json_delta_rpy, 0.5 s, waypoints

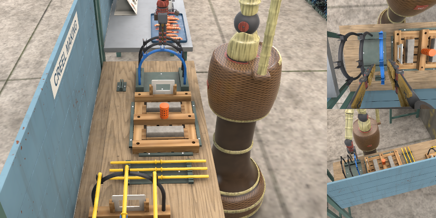R 452 -217 343, 0 1 -100, 0 100 1, 40. Base. Camera 532 1703 1324, -4 -79 -61, -100 4 1

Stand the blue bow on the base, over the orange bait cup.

{"arm": {"position": {"x": -0.7, "y": 1.0, "z": -35.9}, "rotation": {"roll": -0.5, "pitch": -0.4, "yaw": 0.0}}}
